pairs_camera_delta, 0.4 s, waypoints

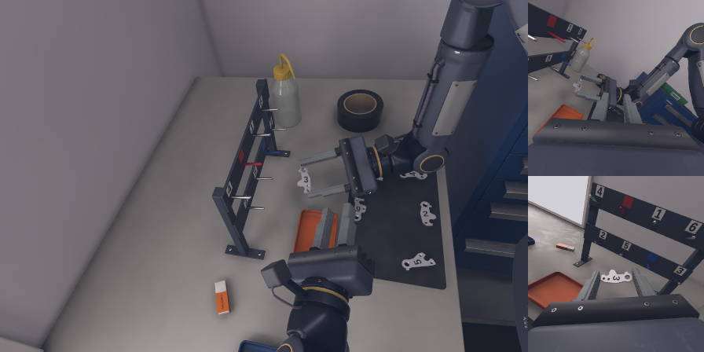R 93 4 671, -95 24 19, -19 -95 25, 58. L 113 60 504, 28 -74 61, 73 -25 -64, 26. Camera 631, -15 -61 -78

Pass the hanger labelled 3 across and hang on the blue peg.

R: position x=+18 y=+0 z=-38 rotation rx=+9.7 ry=-18.8 rz=-13.9 grip=-6 | L: position x=+6 y=+1 z=+26 rotation rx=+0.3 ry=-0.3 rz=+0.2
